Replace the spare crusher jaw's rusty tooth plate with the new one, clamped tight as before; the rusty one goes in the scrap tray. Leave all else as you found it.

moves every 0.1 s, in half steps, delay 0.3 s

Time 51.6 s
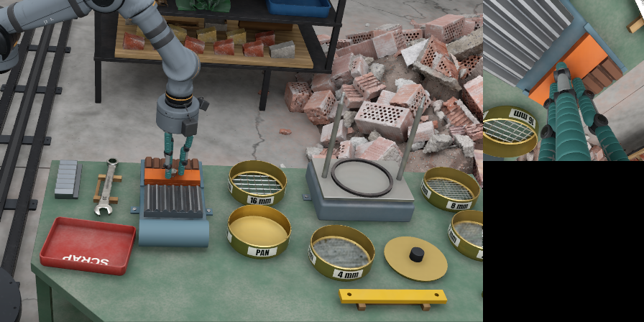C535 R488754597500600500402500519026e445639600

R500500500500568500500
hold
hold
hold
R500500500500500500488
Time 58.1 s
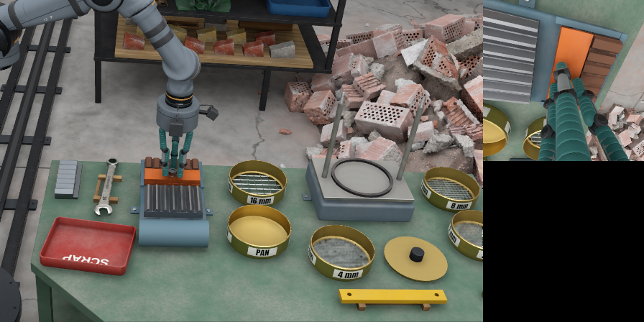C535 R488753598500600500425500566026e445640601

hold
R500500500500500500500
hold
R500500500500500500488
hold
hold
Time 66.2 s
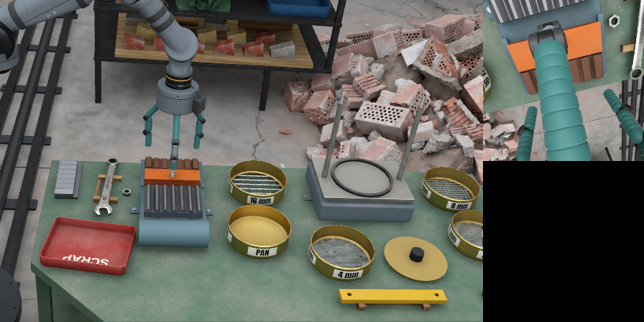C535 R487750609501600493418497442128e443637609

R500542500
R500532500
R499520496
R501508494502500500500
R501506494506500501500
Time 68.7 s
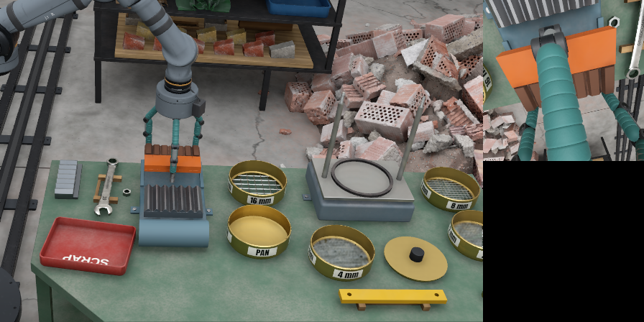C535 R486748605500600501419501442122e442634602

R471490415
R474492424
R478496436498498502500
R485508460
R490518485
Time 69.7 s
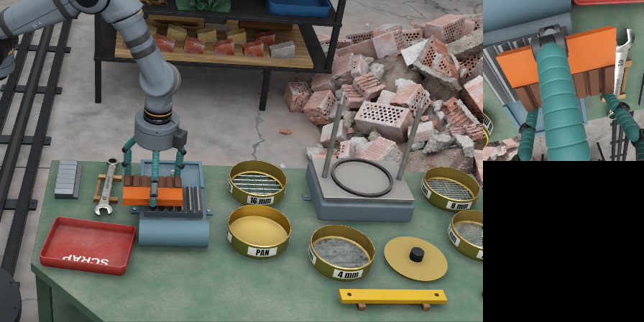C535 R477754578501600501419501441124e441634584

hold
hold
hold
hold
R500480500
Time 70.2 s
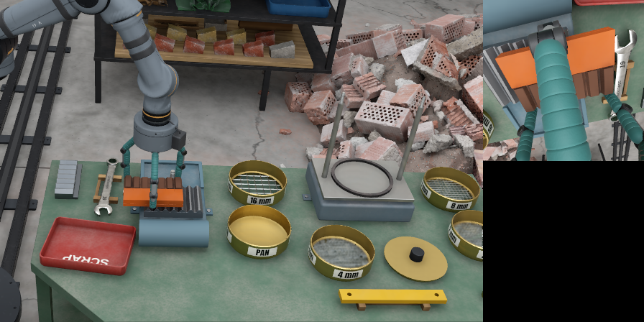C535 R477754578501600500419501441128e441634584

R498458502500498500500
R487446504500490500500
R468448510500478502460
R443462520500456502460e457452504
R419478529500436500460
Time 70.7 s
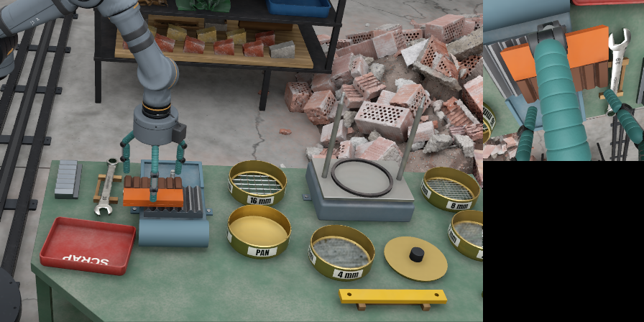C535 R475745578501600500423501437128e437629584

R405490533500428500460
R400498535500426502461
R400500537502424502500
R407500534502428502500
R428500523499446504500
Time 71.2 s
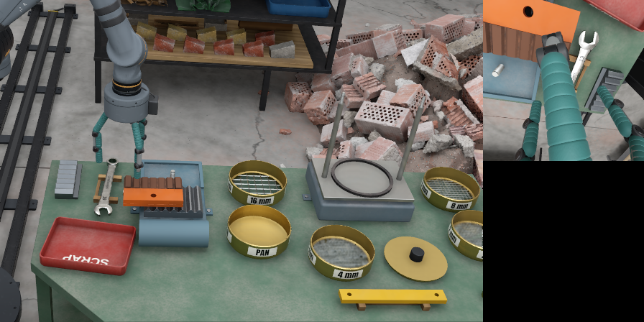C535 R452741587501600499475500403095e424616588

R453500516499466504500
R466502514502474502500
R468502512502476502500e484498498
R466500510500476502500e477500491
R464500511500474502500e473502490
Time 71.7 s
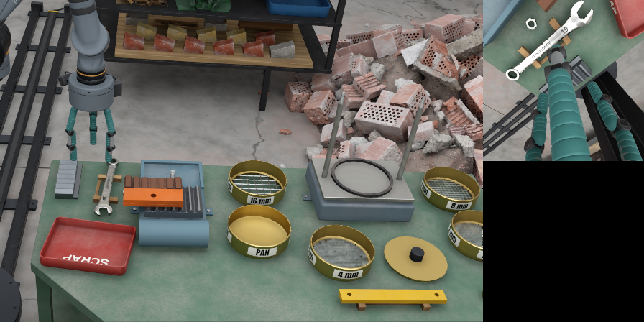C535 R437741593501600500514500401078e417612591

R456508514502466500500e473506494
R447516519502460500500e470512500
R447522519500460502500e473516506
R456538514500468502500e494528515
R470552510502478502500
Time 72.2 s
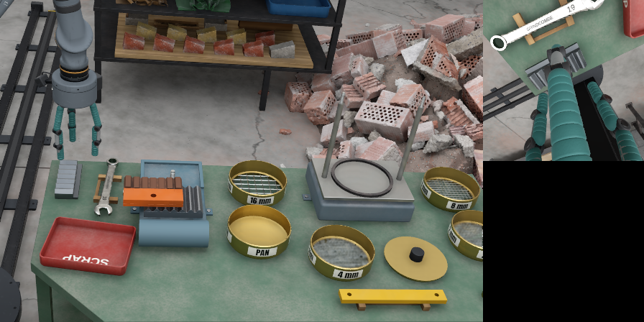C535 R425743597501600500543499410078e409613591

R487552506502488500500
R497540504500496500500
R498522500
Re480510485
Re474502480
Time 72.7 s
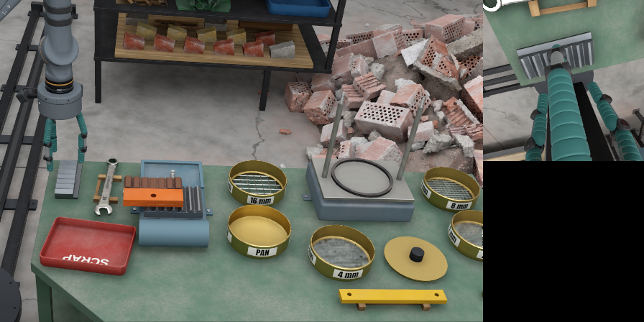C535 R418755599500600500559500419078e413622597

Re472502480
Re474504480
Re474504482
hold
hold
R501516504
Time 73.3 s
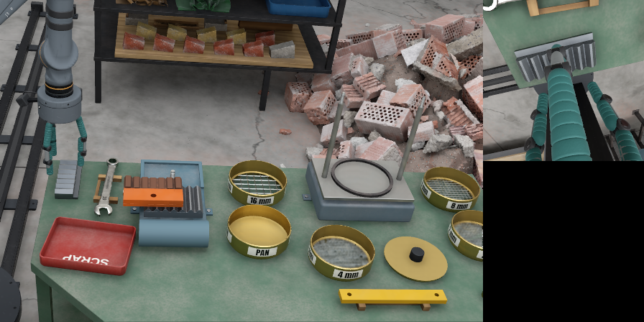C535 R418755599500600500559500419078e414623597

R501534508500502500500
R501544508
R499546506
R500538502
R500526500
R500512500
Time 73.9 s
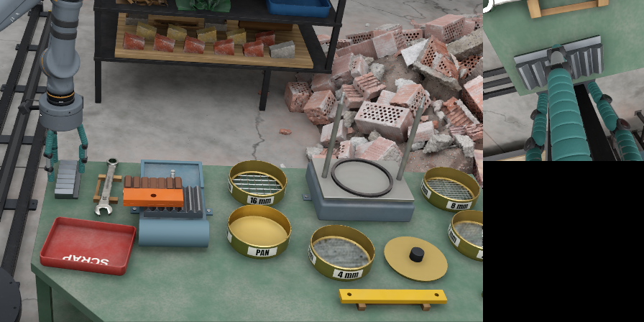C535 R419764601500600500558500419078e420632602

hold
hold
R500500500500500500475
hold
hold
hold
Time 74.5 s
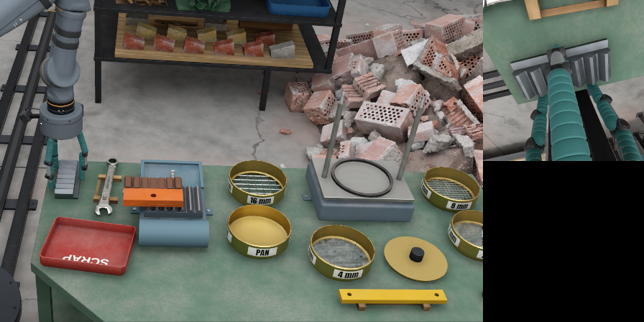C535 R419768601500600500558500419078e421635604

hold
hold
hold
hold
hold
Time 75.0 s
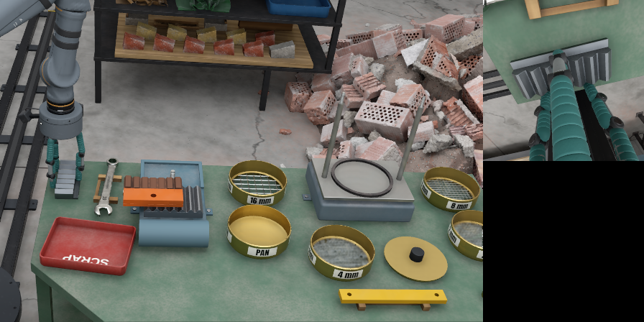C535 R418768601500600500558500419063e421635604

hold
R502476500e478474485
R502448500500502500500e454448466
R508418503500506498500e434422451
R518396504500512498500e423424443
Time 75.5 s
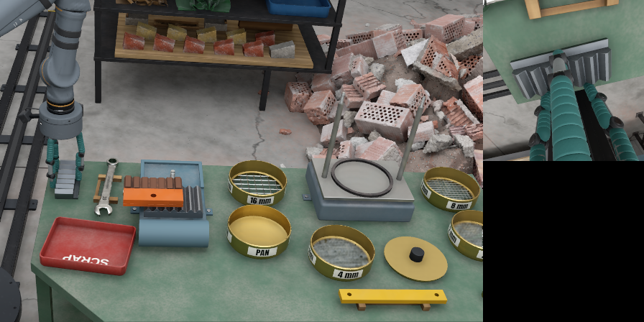C535 R418768601500600500558500419063e420634603

R547402508500530498500e441440446
R573422512500548498500
R594446519503558496500
R604466520501564496500
R606480519499568496500
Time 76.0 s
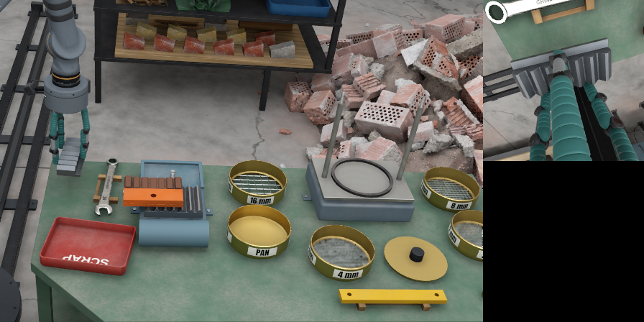C535 R425746602499600499543500410063e406618590

R608488519499570496500
R608492521501570496500
R608494521501570496500
R608494519499570494500
R608496519497568494500
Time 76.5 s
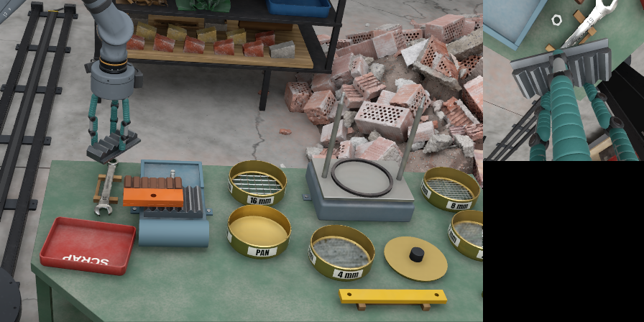C535 R453740606498600500481499402063e420623593

R601504518499564496500
R587516516499556496500
R555526510499536496500
R525528505499516496500
R508514501
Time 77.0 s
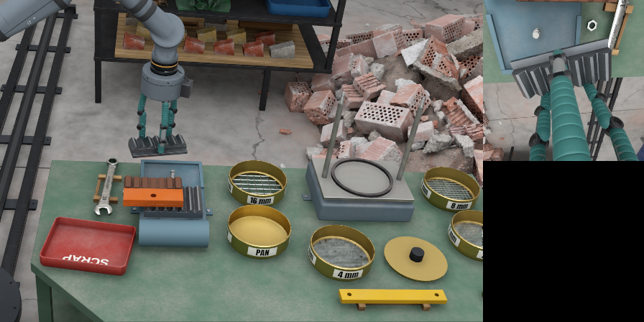C535 R481741611498600500426499433063e437636598

hold
hold
hold
hold
R498494500
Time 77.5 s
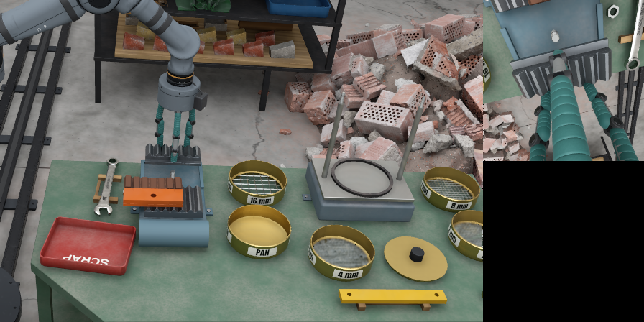C535 R487747612500600500419500442063e440640599

R498504500499500504500
R498524500499500510500
R500534500499500510500
R502530500
R502514500
R502500500498500500500
R504494501
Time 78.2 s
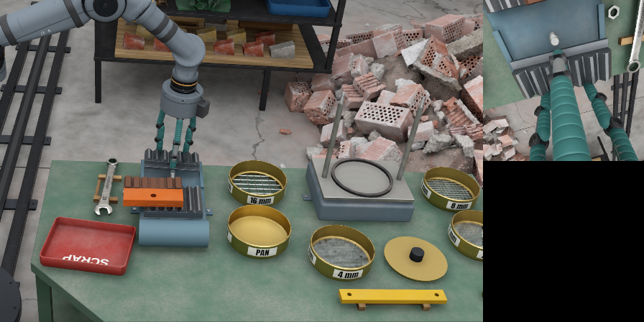C535 R487754612493600500419495442063e444648601

R502496500499500496500
R502498500501500492500
R502496500501500492500
R500498502499500494500
R499498504499500494500
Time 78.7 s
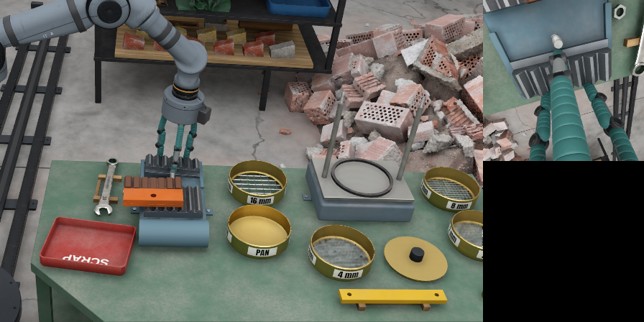C535 R487757612495600500419496442063e444648601

R499496504
hold
R500500502500500500510
R500500502500500500508
hold
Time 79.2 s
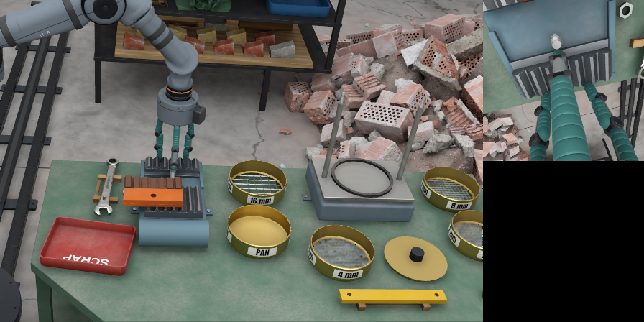C535 R487757612500600500418500442063e443647601

hold
hold
hold
hold
R500478500
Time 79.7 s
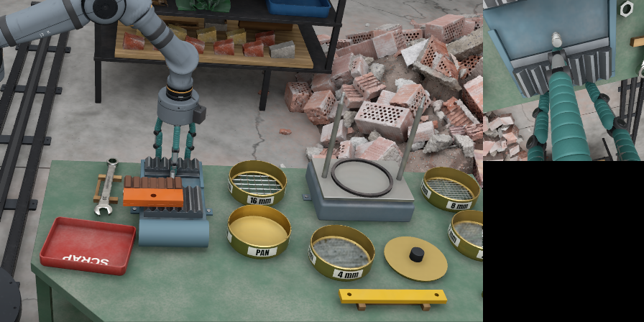C535 R487757613500600501418500442071e443647601

R498452498500498500500e483476490
R486438482500494500500e475460478
R473440460500488500460
R458454436500480500460
R447472416500474502460
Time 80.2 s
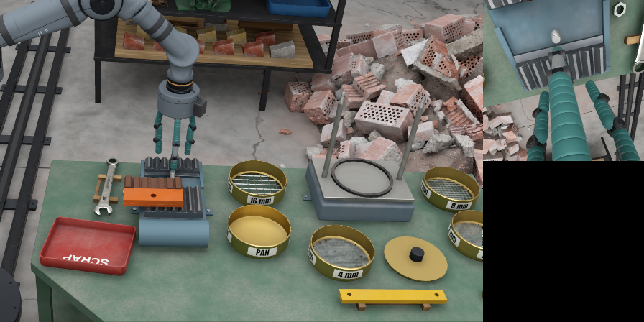C535 R486749611500600500420500440071e440642599

R438486405500472502460
R436496405500470502460
R438500407500470502460
R438500407500470500462
R441500411500472500500
